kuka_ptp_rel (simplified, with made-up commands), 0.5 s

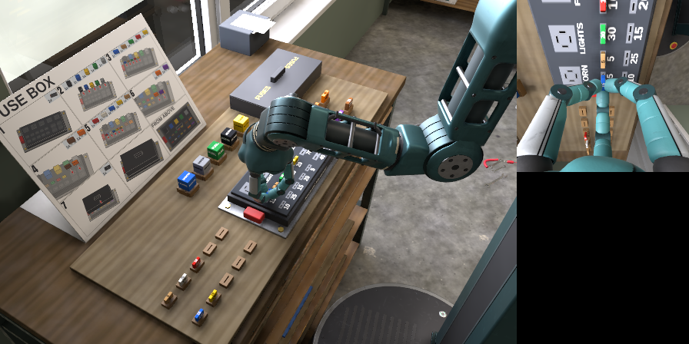R joints -21 -2 112 -35 -89 -126, 398 52 70, -1 -1 -100, -77 64 0, 2, tips 0 -9 152, 9 5 152, -7 4 151. Torso joints 750. Base. Camera 192 638 756, 25 -66 -71, -94 -35 -1

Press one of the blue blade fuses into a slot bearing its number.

PTP_REL {A1 -0.13, A2 -0.15, A3 -2.58, A4 -0.31, A5 1.94, A6 1.42}
GRIP(0.6)
SET_thumb({thumb_x 0.0, thumb_y 4.5, thumb_z -2.5})
SET_index({index_x -5.3, index_y -3.7, index_z -3.8})
SET_middle({middle_x 5.0, middle_y -3.5, middle_z -4.0})
